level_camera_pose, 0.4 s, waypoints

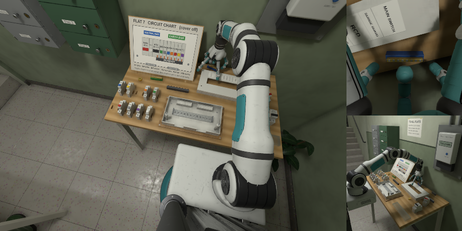R 260 712 712, 1 100 2, -7 -2 100, 115, tips 0 -118 127, 103 -33 136, 33 46 147, 13 -17 93, -54 -18 147. Base. Camera 760, 0 90 44, 100 0 0
R565678428501600502493498600115t500500500i500500500m500500500r500500500l500500500 B500500500

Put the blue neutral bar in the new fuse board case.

R565685429501600502492498600115
